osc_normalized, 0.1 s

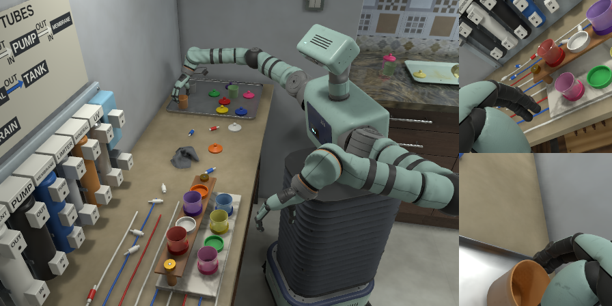R 524 -596 910, 0 0 -100, 87 50 0, 46, tips 13 10 104, 20 69 106, 5 68 105. L 438 399 1063, 0 0 -100, -100 4 0, 64, tips 13 -1 105, 20 -77 105, 5 -78 105. Base. Camera 709 972 1727, -21 -78 -59, -97 26 0

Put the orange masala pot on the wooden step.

[-0.003, 0.007, 0.049, 0.000, 0.000, 0.000, 0.23, 0.000, 0.000, 0.000, -0.002, 0.010, -0.006, 0.000, 0.000, 0.000, 0.000, 0.000, 0.000, 0.000, 0.000, 0.000, -0.60, 0.000, 0.000, 0.000, 0.000, 0.000, 0.000, 0.000, 0.000, 0.000, 0.000, 0.000, 0.000]
